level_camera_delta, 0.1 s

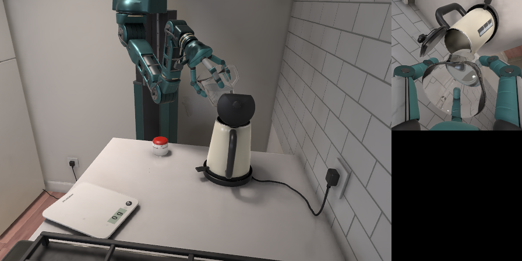R 87 258 898, 61 77 -20, -9 32 94, 90, tips 0 -50 153, 49 28 152, -46 27 152. Camera 575, 2 43 90, 100 -5 0

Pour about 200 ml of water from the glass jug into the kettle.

R548496511504494492485t500501500i461492492m538492491
